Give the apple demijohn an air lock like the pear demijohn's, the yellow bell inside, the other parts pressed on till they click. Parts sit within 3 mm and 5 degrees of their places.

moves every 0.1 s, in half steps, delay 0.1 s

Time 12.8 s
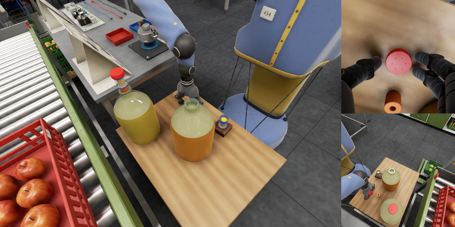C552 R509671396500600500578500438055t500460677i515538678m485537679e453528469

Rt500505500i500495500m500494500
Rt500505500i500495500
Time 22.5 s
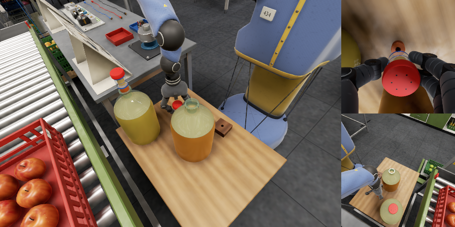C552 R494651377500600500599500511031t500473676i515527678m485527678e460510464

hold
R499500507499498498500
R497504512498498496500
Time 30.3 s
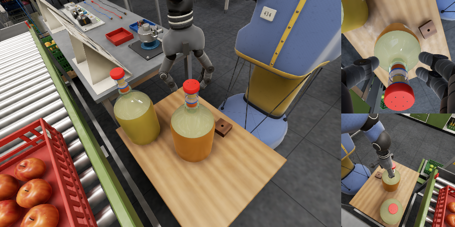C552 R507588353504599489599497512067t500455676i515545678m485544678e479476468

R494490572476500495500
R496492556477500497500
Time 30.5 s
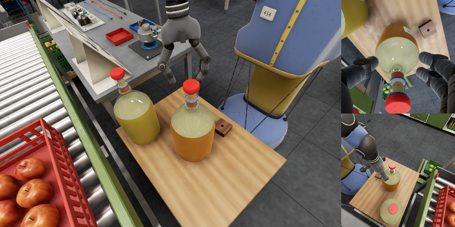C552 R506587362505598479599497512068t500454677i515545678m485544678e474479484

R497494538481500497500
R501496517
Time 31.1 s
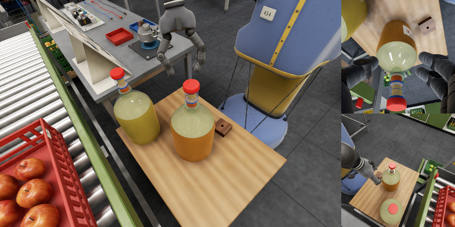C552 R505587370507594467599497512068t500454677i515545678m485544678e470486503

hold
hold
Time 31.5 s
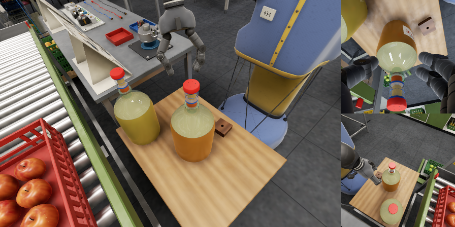C552 R505586370507594467599497512068t500454677i515545678m485544678e470486503

hold
hold
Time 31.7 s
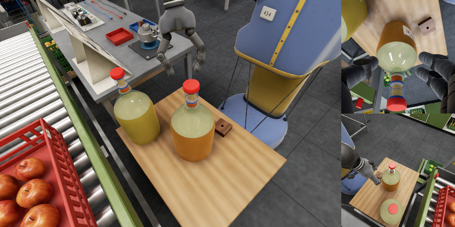C552 R505586370507594467599497512068t500454677i515545678m485544678e470486503

hold
hold
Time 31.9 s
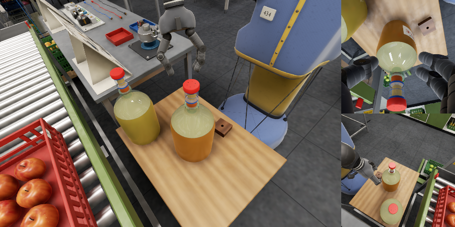C552 R505586370507594467599497512068t500454677i515545678m485544678e470486503

hold
hold
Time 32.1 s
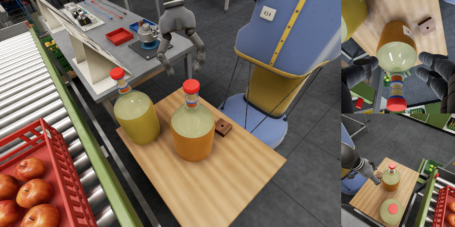C552 R505586370507594467599497512068t500454677i515545678m485544678e470486503

done
